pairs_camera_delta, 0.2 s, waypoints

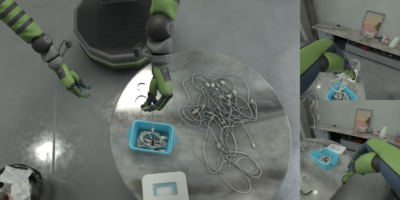R -257 -41 1179, 53 41 75, 17 81 -56, 11, tips 17 23 147, 15 64 144, 6 34 82. L -14 23 911, -45 66 60, -65 -71 29, 0, tips 13 -33 146, 15 -43 144, 6 -35 77. Camera 1777, -3 -36 -93

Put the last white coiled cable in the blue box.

R: position x=+0 y=+0 z=+0 grip=-1 thumb thumb_x=-2 thumb_y=-5 thumb_z=-2 index index_x=+0 index_y=+0 index_z=+0 middle middle_x=+0 middle_y=+0 middle_z=+0 | L: position x=+9 y=+12 z=+22 rotation rx=+0.1 ry=+0.7 rz=+1.9 thumb thumb_x=+4 thumb_y=-34 thumb_z=-6 index index_x=+6 index_y=+28 index_z=-18 middle middle_x=+1 middle_y=+0 middle_z=-4
